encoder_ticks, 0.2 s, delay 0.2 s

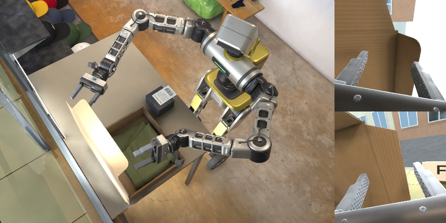R joints 96 47 -107 76 -83 -11 0, 710 -216 322, 89 46 0, 46 -89 0, 75. L joints 108 39 -116 98 -11 -54 13, 669 162 378, 99 -9 15, -16 -21 96, 72. Torso joints 454. Base. Camera 825 475 1403, -32 -36 -88, -81 59 5
3142,2585,832,2915,1107,1922,2047,75,3273,2487,731,3158,1927,1428,2198,72,454,0,0,2048

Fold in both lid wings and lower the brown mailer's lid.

3140,2584,831,2914,1106,1920,2047,75,3323,2534,654,3160,1886,1550,2097,69,455,0,0,2048
